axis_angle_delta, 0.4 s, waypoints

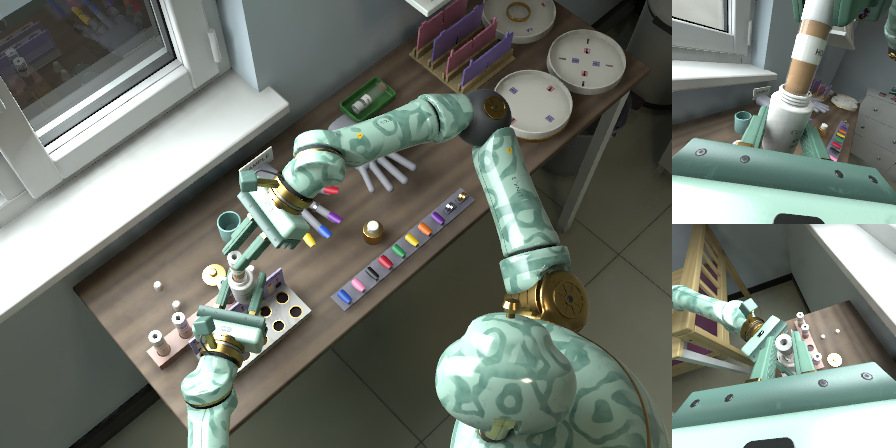R 631 -146 1018, 46 65 -61, 82 -57 0, 22. L 636 -159 905, 13 -99 -5, -99 -13 0, 41. Base. Camera 247 329 2164, 20 -44 -88, -94 -34 -4

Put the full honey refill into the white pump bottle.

right position: 0.0 0.1 -1.8; rotation: 0.86 0.47 0.20 0.1; gripper: 1.6
left position: 0.0 0.0 0.0; gripper: 3.1
base: 0.0 0.0 0.0
